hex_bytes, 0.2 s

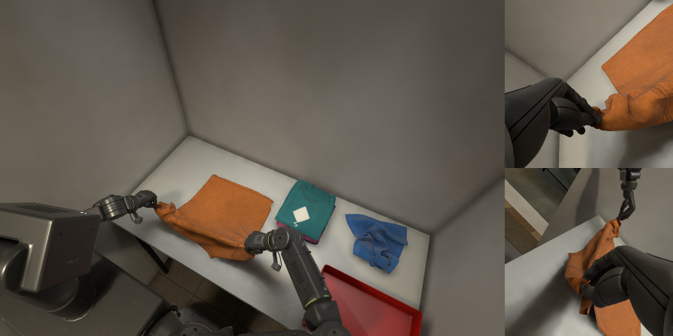R -6 932 360, -7 100 2, -93 -7 36, 0, tips 13 38 102, 19 48 105, 3 49 106, -11 43 102, -23 45 92. L -401 929 548, 6 99 12, -44 13 -89, 0, tips 12 -44 103, 20 -36 104, 3 -46 107, -10 -38 102, -23 -40 92. Base. Camera 1069, -1 78 62, 100 1 0

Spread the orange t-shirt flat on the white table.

81E8057F38017F87FFFFF80080080080080080080080080080080080080080080080081B7EF800800800FFF80080080080080080080080080080080080080080080060F8007FA
